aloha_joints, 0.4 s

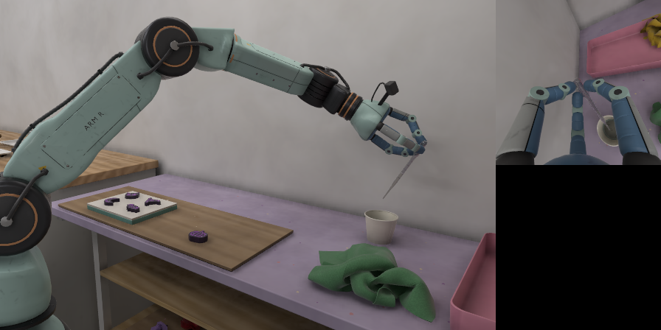R joints 21 29 67 -61 43 -127, 627 -403 223, 35 -80 -49, -63 18 -76, 12, tips 0 -14 146, 16 9 147, -10 4 146. Torso joints 149. Camera -215 -677 357, 72 65 -22, 67 -74 1
[0.367, 0.506, 1.170, -1.060, 0.742, -2.215, 0.09, 0.000, -0.014, 0.146, 0.016, 0.009, 0.147, -0.010, 0.004, 0.146, 0.149]

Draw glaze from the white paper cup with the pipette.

[0.225, 0.305, 1.499, -1.215, 0.830, -1.974, 0.08, 0.000, -0.014, 0.146, 0.013, 0.008, 0.146, -0.009, 0.005, 0.146, 0.149]
